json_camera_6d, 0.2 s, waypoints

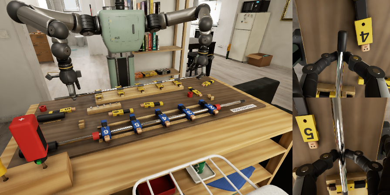R -372 -7 795, -1 85 52, -34 -49 80, 6, tips 0 -13 144, 23 78 145, 0 11 145, -23 87 141. L 344 -139 1017, 0 85 53, 33 50 -80, 3, tips 0 12 145, 23 -99 132, 0 -9 146, -23 -98 133. Base. Camera 424, -2 -88 -47
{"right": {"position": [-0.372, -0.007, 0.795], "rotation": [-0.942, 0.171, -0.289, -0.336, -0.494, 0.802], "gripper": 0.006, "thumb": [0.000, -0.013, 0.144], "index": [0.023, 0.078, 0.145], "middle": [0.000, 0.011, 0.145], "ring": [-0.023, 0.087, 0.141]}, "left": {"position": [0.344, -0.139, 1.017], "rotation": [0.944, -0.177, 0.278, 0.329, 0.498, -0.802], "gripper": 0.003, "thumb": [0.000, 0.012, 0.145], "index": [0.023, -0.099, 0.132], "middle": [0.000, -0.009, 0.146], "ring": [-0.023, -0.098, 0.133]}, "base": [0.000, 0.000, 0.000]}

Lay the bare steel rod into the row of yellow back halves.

{"right": {"position": [-0.373, -0.008, 0.795], "rotation": [-0.942, 0.168, -0.290, -0.335, -0.497, 0.801], "gripper": 0.000, "thumb": [0.000, -0.003, 0.140], "index": [0.023, 0.077, 0.145], "middle": [0.000, -0.005, 0.138], "ring": [-0.023, 0.087, 0.141]}, "left": {"position": [0.344, -0.137, 1.018], "rotation": [0.945, -0.173, 0.278, 0.328, 0.507, -0.797], "gripper": 0.000, "thumb": [0.000, 0.009, 0.144], "index": [0.023, -0.099, 0.133], "middle": [0.000, -0.007, 0.145], "ring": [-0.023, -0.101, 0.131]}, "base": [0.000, 0.000, 0.000]}
